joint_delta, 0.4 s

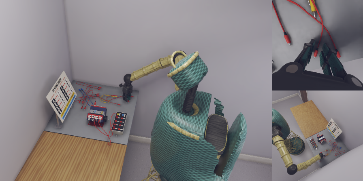R joints 92 77 53 95 88 54 41, 596 -636 26, 1 1 -100, -40 -92 -1, 26. Torso joints 809. Base. Camera 56 934 1534, 21 -73 -65, -94 -34 8

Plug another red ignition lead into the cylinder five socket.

R490491496490504486498500 B500500500
